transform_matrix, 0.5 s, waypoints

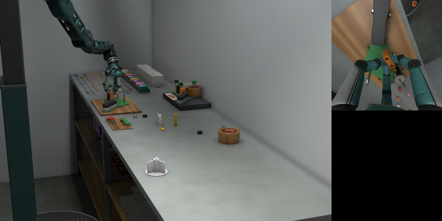R 398 312 888, -10 -1 -100, -49 87 4, 12, tips 0 -11 151, 17 10 154, -10 6 151. Base. Camera -117 -2298 1526, 29 92 -27, 95 -30 0
matrix: -0.865 -0.492 -0.097 0.398 -0.494 0.870 -0.012 0.312 0.090 0.038 -0.995 0.888; gripper: 0.012; thumb: 0.000 -0.011 0.151; index: 0.017 0.010 0.154; middle: -0.010 0.006 0.151
base: 0.000 0.000 0.000

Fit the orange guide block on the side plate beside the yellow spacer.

matrix: -0.865 -0.493 -0.097 0.398 -0.494 0.869 -0.012 0.312 0.090 0.038 -0.995 0.868; gripper: 0.000; thumb: 0.000 -0.006 0.148; index: 0.002 0.002 0.146; middle: -0.001 0.001 0.147
